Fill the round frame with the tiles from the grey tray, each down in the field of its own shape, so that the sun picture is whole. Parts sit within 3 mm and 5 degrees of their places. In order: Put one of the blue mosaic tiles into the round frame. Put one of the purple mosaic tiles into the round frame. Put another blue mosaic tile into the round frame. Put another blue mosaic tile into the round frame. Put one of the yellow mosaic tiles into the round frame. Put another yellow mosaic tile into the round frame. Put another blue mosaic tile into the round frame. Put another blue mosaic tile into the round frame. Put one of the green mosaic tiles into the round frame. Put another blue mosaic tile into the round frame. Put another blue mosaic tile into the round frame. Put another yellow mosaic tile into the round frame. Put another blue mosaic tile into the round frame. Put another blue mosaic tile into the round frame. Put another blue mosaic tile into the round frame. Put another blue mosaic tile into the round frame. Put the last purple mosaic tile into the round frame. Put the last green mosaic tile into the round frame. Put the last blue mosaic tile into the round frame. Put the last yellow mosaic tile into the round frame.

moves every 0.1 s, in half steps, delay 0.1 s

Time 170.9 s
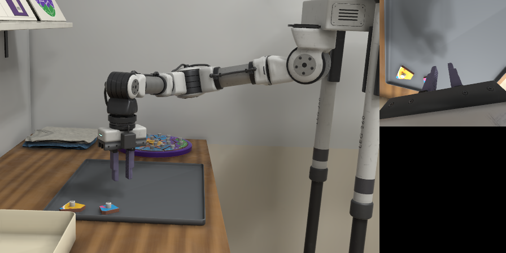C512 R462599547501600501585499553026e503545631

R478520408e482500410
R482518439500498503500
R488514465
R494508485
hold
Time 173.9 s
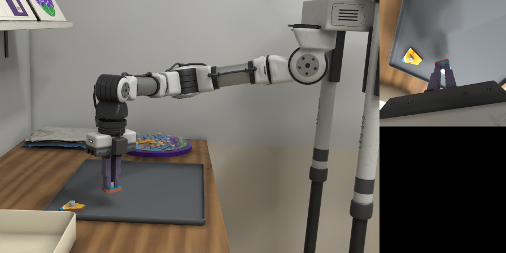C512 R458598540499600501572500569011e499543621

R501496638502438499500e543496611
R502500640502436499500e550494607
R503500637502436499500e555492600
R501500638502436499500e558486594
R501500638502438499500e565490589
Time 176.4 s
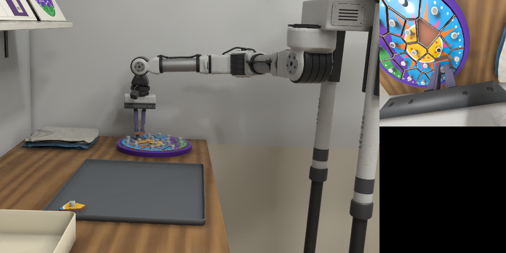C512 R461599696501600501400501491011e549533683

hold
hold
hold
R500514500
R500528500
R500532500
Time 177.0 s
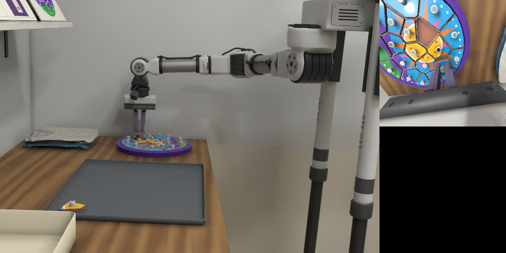C512 R460600696501600500400501491011e549534683

R500526500
R500518500
R500514500
R500508500
R500506500
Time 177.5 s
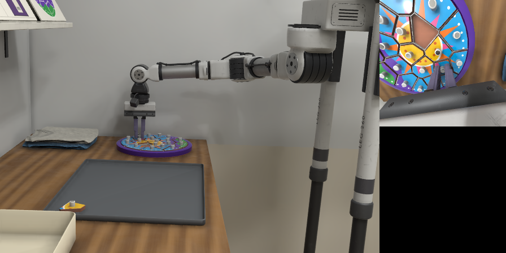C512 R460606696501600500400501491011e549537683

hold
hold
R500502500500500500515
hold
hold
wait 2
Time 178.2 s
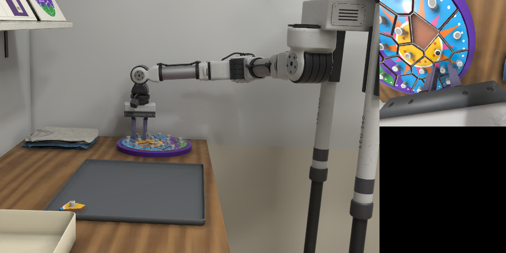C512 R460606696501600500400501491026e549538683

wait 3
R500486500
R499474498
R498468487
R495472469500504500500e500478503
R491476438500508500500
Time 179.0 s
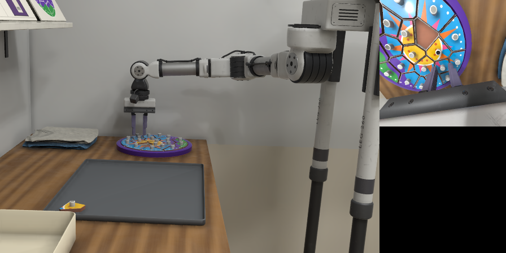C512 R460602694501600500400501491026e549536683

R487482411500512500500
R483488385500514500500
R480494370500516500500e474502487
R479498361500516500500e466500482
R481500360499516498500e457502476
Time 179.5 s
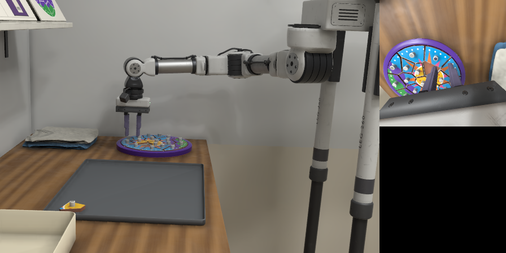C512 R456598668500600501400500503026e546534682

R482502362499518498500e448504471
R480500363497518500500e444504466
R480500363498518501500e444508461
R479498361498518501500e439504455
R481500360500518500500e432504445
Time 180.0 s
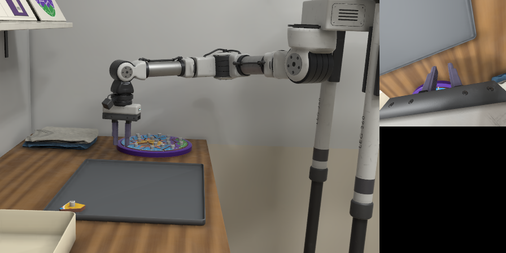C512 R451598633500600501402500519026e533535674

R480500363500516500500e434504441
R480500363500516500500e433508432
R480500363498518501500e434504426
R481500360498518501500e437504420
R482500362500518500500e438502411
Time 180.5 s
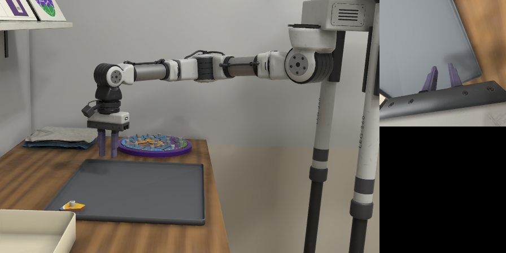C512 R446598597500600501406500534026e516536658

R480500363500516500500e439500401
R480500363500516500500e445498397
R480498363498518501500e452498392
R480500363498518501500
R480506363498518501500
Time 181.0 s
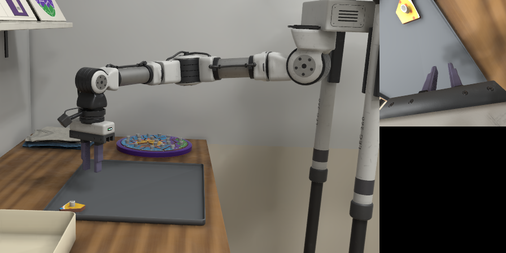C512 R441598562501600501412500548026e501536632

R481512364500516500500
R484518382501514502500e487502383
R489520408500512503500e493498405
R490518441498508501500e500502437
R494516463498504501500
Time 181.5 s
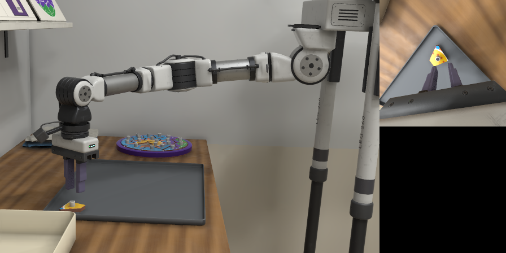C512 R437602532500600501419500559026e496537599

R496510483
hold
hold
R500500500500500500500
R500500500
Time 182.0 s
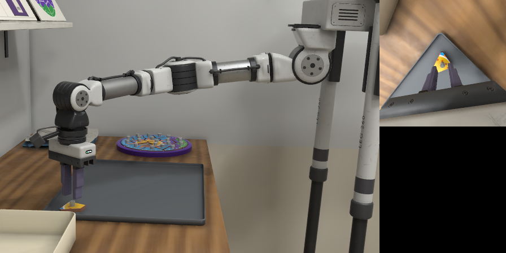C512 R437603529500600501420499560026e496537597

R500502500
R500514500
R500528500
R500530500
R500520500
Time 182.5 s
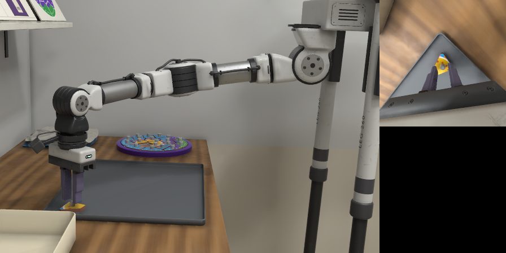C512 R437607529500600501420500560026e496539596

R500510500
hold
hold
R500498500500500500474
hold
hold
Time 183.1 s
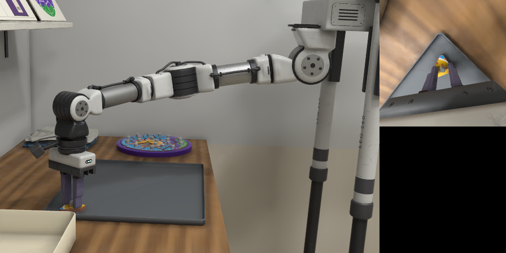C512 R437609529500600501420499560026e497540596

hold
hold
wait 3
R500486500
R501470502
R502458513500496500500
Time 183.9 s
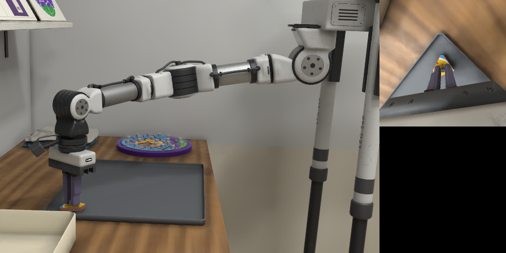C512 R437607529500600501420499560011e497540596

R506458530500492500500
R512464560500488500500e498482570
R519472587500482500500e503482598
R523482613499476498500
R526492625500472497500
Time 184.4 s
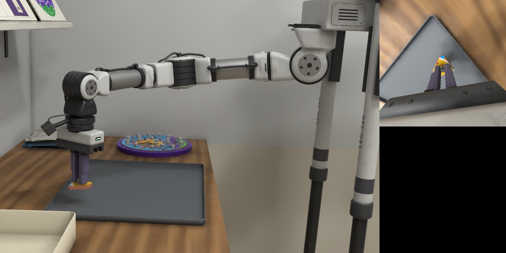C512 R440598543499600501414499551011e496535610

R527496633502472499500e534502622
R529500633502472499500e541496618
R529502636500472497500e550500614
R529502636500472497500e555500608
R528500634500470500500e561498601
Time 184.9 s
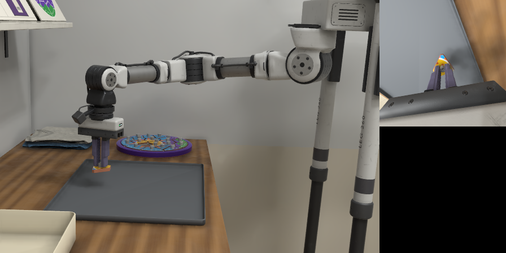C512 R446597577500600500404500528011e505536641

R529502633500470500500e566498595
R528500634502472499500e571496587
R528500634502472499500e572494579
R528500634502472499500e575496572
R528500631500472500500e575492565
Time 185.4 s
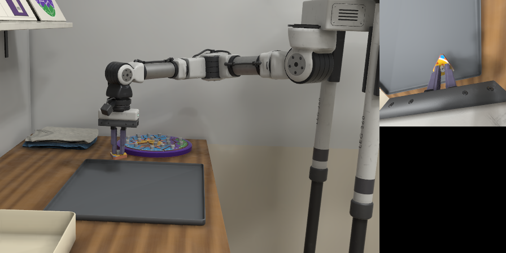C512 R454597611500600500400500503011e522535665

R528500631500472500500e574492558
R528500631500472500500e575490552
R528500634502472499500
R528500634502472499500
R529502633502470499500
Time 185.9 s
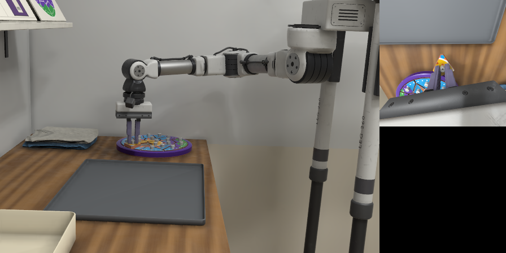C512 R461597645500600500403500478011e542533680

R529504629500472500500e557496526
R523506610500476500500e545490520
R518504590500480500500
R512504560502486499500
R508504536500492500500
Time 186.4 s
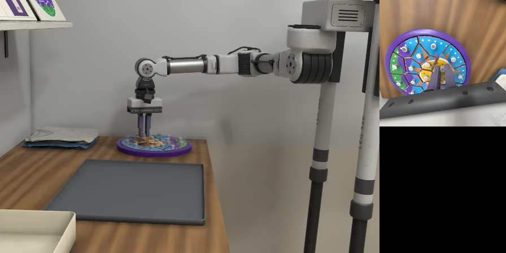C512 R467598673501600500410500457011e555532686

R504504517
hold
hold
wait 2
R497512500
R497526500
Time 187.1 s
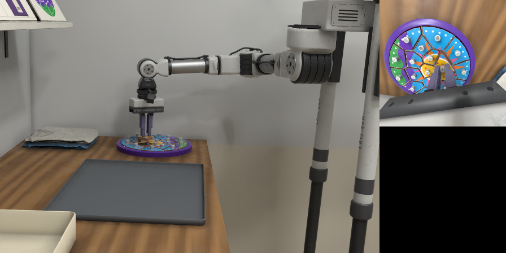C512 R468599676501600500410500455011e557533686

R500532500
R500526500
R500518500
R500512500
R500508500
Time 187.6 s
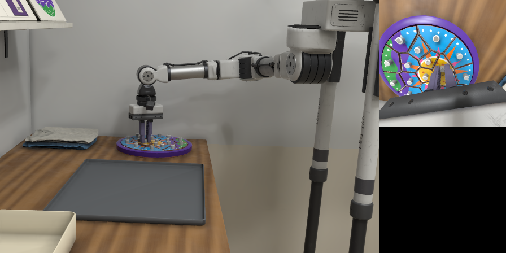C512 R468605676501600500410500455011e556536686

R500504500
R500502500
hold
hold
R500502500500500500515
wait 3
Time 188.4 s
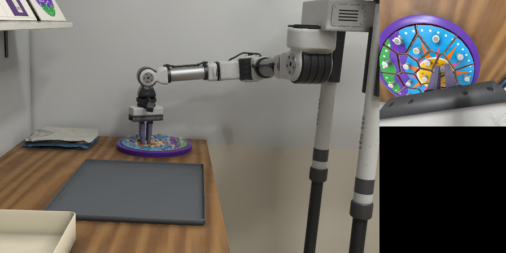C512 R468606676500600500410500455012e557537686

hold
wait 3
R500486500
R502472499
R509462496e506474505
R519460489
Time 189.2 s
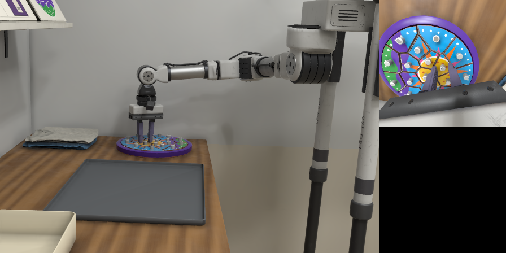C512 R468604676500600500410500455026e557536686

R537462479
R555464471
R573462461
R581458456e566476515
R586458452
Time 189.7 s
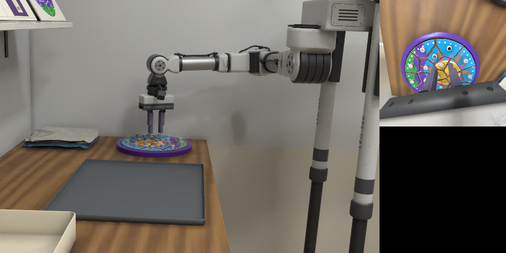C512 R479594670500600500410500456026e567531689

R586458452
R586458452
R584458453
R572472460e550478499
R558488467e538486498
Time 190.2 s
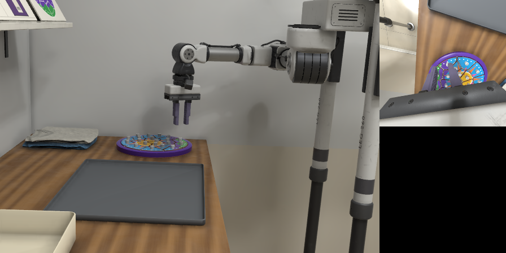C512 R500583658500600500410500456026e584526691

R538498478
R525500487
R513500494
hold
R500500500
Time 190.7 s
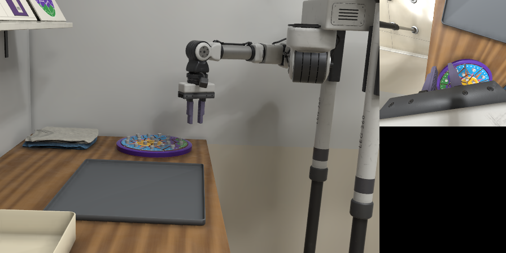C512 R510581653500600500410500456026e591524691

hold
hold
hold
hold
hold
